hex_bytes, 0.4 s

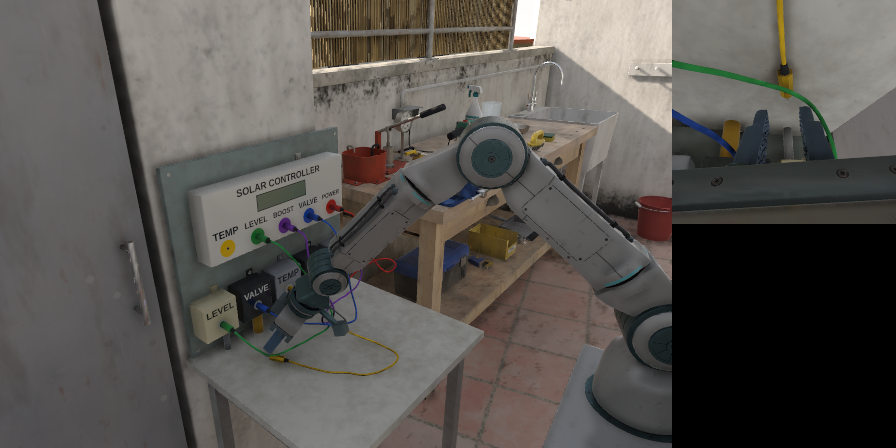R -145 591 800, -53 82 20, -34 1 -94, 28. Base. Camera 637, -1 38 92, 100 3 0

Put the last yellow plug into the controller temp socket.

8EB81D8C2800800800BE3800800800
